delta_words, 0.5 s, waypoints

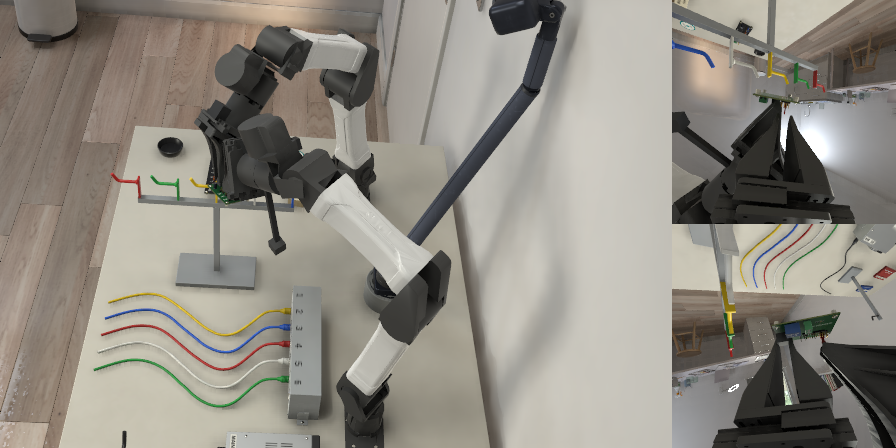R -100 1042 1135, -49 72 -49, 55 -18 -82, 13. L -83 1022 1085, -51 50 70, -84 -14 -52, 13. Camera 1360, 7 71 70, 100 -10 0

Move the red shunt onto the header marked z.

R left 6 down 1 away 10 tipaway 0 close 10 L right 36 up 19 near 10 tipnear 6 tipright 3
